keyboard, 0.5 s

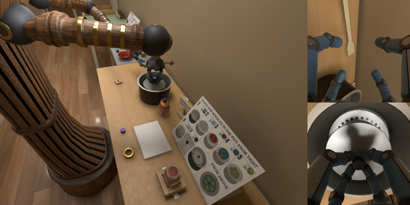R 28 661 935, 0 100 0, -75 0 -67, 27, tips 0 -23 181, 22 0 181, 0 24 181, -23 0 181. L -25 634 1197, 72 65 26, 14 -50 86, 100, tips 0 60 179, 60 0 179, 0 -60 179, -59 0 179. Base. Camera 804, 2 69 73, 100 -3 0

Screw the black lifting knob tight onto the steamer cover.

R> a1 f7 e11 x18 thumb 0 21 -14 index -25 0 -20 middle 0 -30 -20 ring 24 0 -21
